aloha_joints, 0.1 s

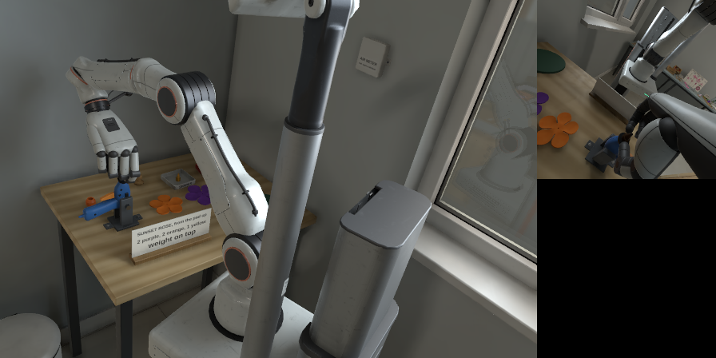R joints 7 40 68 -52 140 130, 581 -83 155, 0 -2 -100, -98 20 -1, 10, tips 25 44 155, 25 89 157, 9 62 105, -14 57 94, -30 56 84. Torso joints 447. Base. Camera -293 641 859, 42 -75 -50, -81 -56 16
[0.129, 0.694, 1.183, -0.912, 2.447, 2.276, 0.07, 0.025, 0.044, 0.155, 0.025, 0.089, 0.157, 0.009, 0.062, 0.105, -0.014, 0.057, 0.094, -0.030, 0.056, 0.084, 0.447, 0.000, 0.000, 0.000]

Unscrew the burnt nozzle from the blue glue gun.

[0.212, 0.688, 1.192, -0.663, 2.377, 2.609, 0.07, 0.025, 0.044, 0.155, 0.026, 0.090, 0.156, 0.009, 0.062, 0.105, -0.014, 0.057, 0.094, -0.030, 0.056, 0.084, 0.447, 0.000, 0.000, 0.000]
